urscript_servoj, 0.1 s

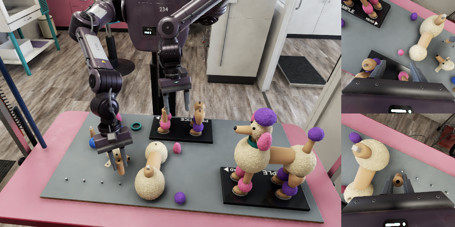R joints 94 4 -118 43 -54 18 -72, 707 -57 101, 27 15 -95, 50 -87 0, 23. L joints 130 19 -130 114 -61 3 20, 504 121 188, 36 14 -92, 37 -93 0, 65. Torso joints 762. Base. Camera 1154 152 703, -77 -7 -63, -9 100 0
servoj([1.6397, 0.0637, -2.0663, 0.7441, -0.9483, 0.3158, -1.2505]) # right
rq_move(201) # right
servoj([2.2602, 0.3236, -2.2675, 1.9820, -1.0618, 0.0537, 0.3409]) # left
rq_move(105) # left
set_torso([0.762])
set_base([0.000, 0.000, 0.0000])

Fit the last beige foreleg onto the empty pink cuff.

servoj([1.7211, 0.1941, -1.9742, 1.0706, -1.0112, 0.1813, -1.1317]) # right
rq_move(234) # right
servoj([2.1065, 0.4712, -2.2416, 1.8389, -1.0384, -0.0389, -0.0394]) # left
rq_move(87) # left
set_base([0.000, 0.000, 0.0003])
